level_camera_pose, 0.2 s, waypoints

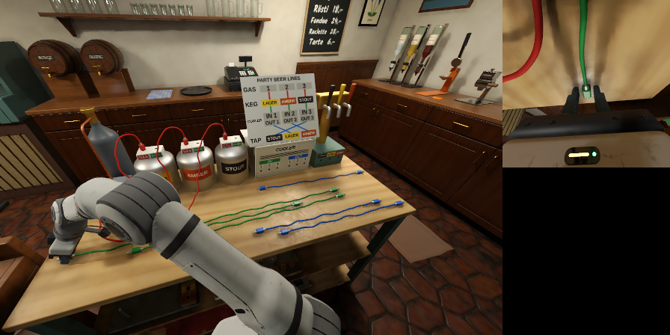R -605 581 296, -48 87 -13, 27 0 -96, 27. Base. Camera 1397, 0 60 80, 100 0 0
R349645324452587487527500404027 B500500500

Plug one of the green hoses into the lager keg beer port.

R349646324452587487527500404000
